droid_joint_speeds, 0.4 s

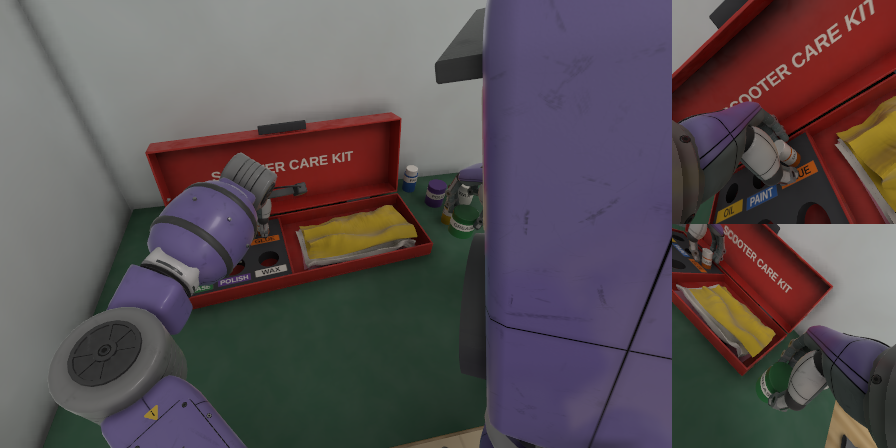R joints 145 95 -79 140 -99 84 -131, 408 -319 110, 3 0 -100, 100 -8 3, 43, tips 15 14 124, 23 72 125, 6 72 125, -10 43 56. L joints 133 20 -89 77 68 -64 44, 686 -3 57, 5 -1 -100, -95 31 -5, 43, tips 14 -17 124, 21 -76 125, 4 -76 125, -13 -77 122. Torso joints 244. Base. Camera 163 197 550, 58 -45 -68, -61 -79 0

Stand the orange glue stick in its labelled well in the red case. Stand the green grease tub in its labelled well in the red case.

[-0.05, -0.30, 0.03, 0.03, -0.06, 0.06, 0.28, 0.71, 0.000, 0.000, 0.000, 0.000, 0.000, 0.000, 0.000, 0.000, 0.000, 0.000, 0.000, 0.000, 0.16, 0.06, 0.13, 0.06, 0.13, -0.20, -0.08, 0.55, 0.000, 0.000, 0.000, 0.000, 0.000, 0.000, 0.000, 0.000, 0.000, 0.000, 0.000, 0.000, 0.000, 0.000, 0.000, 0.000]
